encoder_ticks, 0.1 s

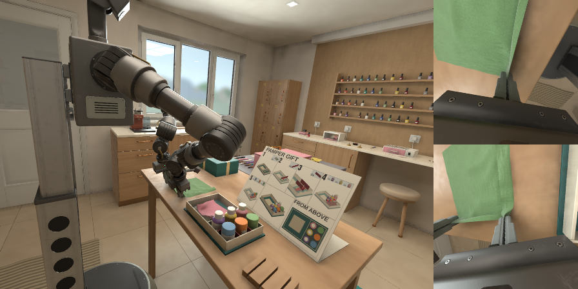R joints 55 48 -113 125 -19 -46 125, 331 -182 26, 26 36 -90, 12 -93 -34, 2. L joints 74 -17 -126 99 -71 -29 119, 336 -19 26, 21 6 -98, -98 2 -21, 2. Torso joints 866. Base. Camera -50 -936 466, 59 78 -22, 80 -59 8
2672,2598,758,3466,1834,1523,3465,2,2891,1854,616,3174,1239,1722,3400,2,866,0,0,2048

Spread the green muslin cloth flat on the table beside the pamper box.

2673,2597,758,3466,1831,1522,3467,0,2891,1855,616,3175,1239,1723,3399,1,866,0,0,2048
